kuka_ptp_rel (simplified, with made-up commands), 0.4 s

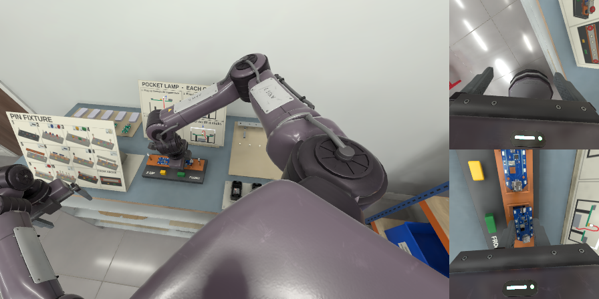R joints 87 41 -113 94 -71 -22 109, 509 -268 60, 18 -26 -95, 54 -78 32, 29. L joints 39 -8 1 63 -30 -104 33, 621 128 106, 0 0 -100, 0 -100 0, 110. Torso joints 777. Base. Head -49 52. Camera 106 -58 681, 40 -47 -79, -76 -65 0

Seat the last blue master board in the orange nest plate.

R: PTP_REL {A1 -0.04, A2 -0.04, A3 0.16, A4 -0.40, A5 0.03, A6 -0.07, A7 0.40}
R: GRIP(0.0)
L: PTP_REL {A1 0.09, A2 0.03, A3 -0.04, A4 -0.18, A5 0.03, A6 0.08, A7 0.00}
